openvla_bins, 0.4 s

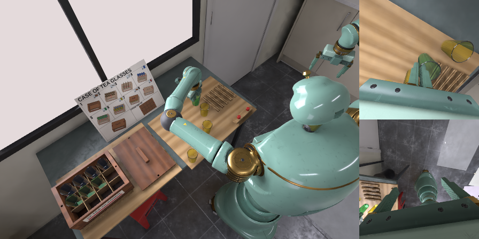R 684 -230 981, 4 52 86, 89 37 -27, 110. L 80 -120 1199, 9 47 88, 57 -75 34, 6. Base. Camera 1066, -5 -52 -85

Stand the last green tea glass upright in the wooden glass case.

128 128 128 128 128 128 255 115 105 68 128 128 128 0 128 128 128
